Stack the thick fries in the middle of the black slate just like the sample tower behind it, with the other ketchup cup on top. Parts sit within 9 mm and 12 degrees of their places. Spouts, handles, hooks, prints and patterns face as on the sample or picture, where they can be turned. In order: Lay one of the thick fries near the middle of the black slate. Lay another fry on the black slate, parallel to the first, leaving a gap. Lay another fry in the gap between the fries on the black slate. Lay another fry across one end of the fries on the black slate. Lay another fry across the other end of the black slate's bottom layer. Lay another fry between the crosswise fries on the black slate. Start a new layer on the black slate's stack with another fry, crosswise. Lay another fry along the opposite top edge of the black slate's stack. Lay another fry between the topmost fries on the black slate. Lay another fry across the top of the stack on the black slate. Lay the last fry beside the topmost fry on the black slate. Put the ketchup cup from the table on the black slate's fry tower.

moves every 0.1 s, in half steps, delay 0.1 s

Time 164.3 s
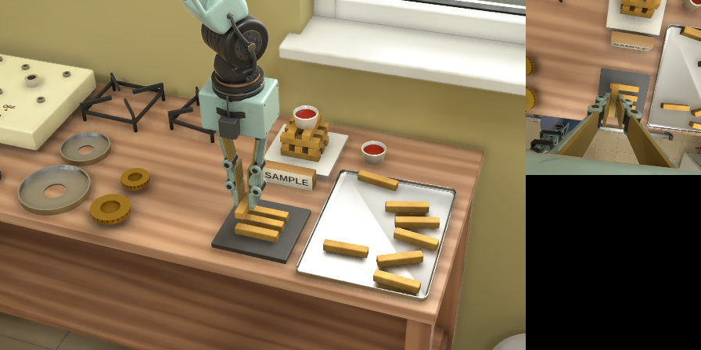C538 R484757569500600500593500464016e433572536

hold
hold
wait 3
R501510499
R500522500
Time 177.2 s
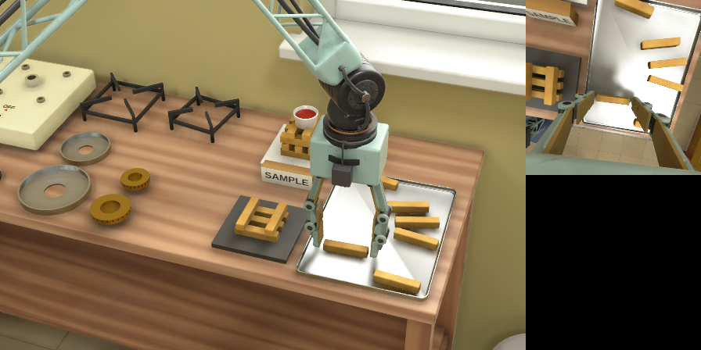C538 R530771548499600500595501469094e461594522

hold
R500504500
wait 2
R500498500
R500490500
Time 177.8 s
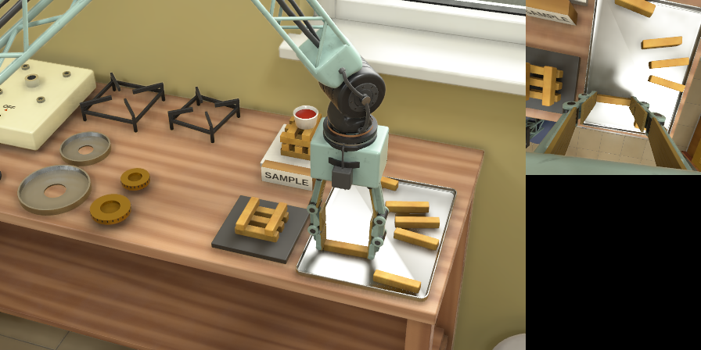C538 R530771548499600500595501469083e461594522

R496476501500504500500
R491466503500510500500
R481460510500524500500
R467462515500538500500
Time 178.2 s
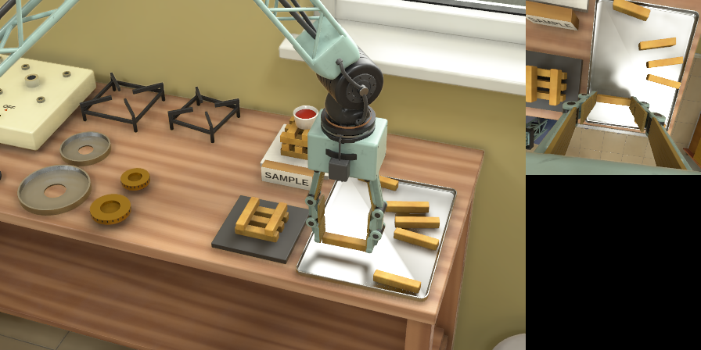C538 R528765549500600500592500461083e458589522

R454464522500552500500
R447468523499562501500
R444478526499568501500
R443488527500568503500
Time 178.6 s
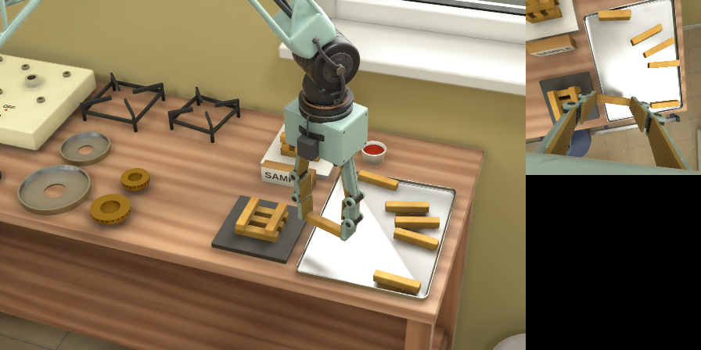C538 R518758554501600500568499427083e450581525

R442496529501568501500
R442500526500568503500
R442500526500570503500
R443500527500570503500
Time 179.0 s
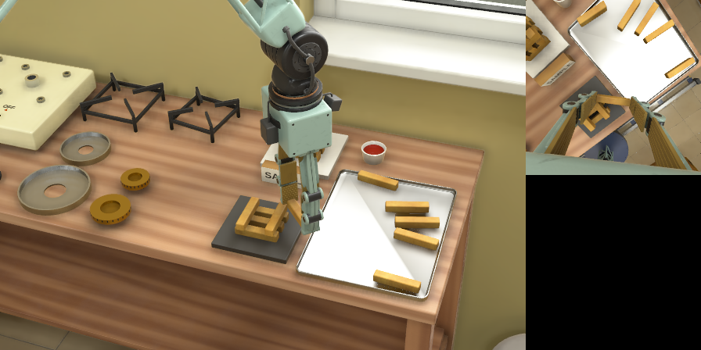C538 R506758559501600500525500403083e444577529

R443500527501570501500
R444500526501566501500
R452500522500558503500
R462500518500546503500
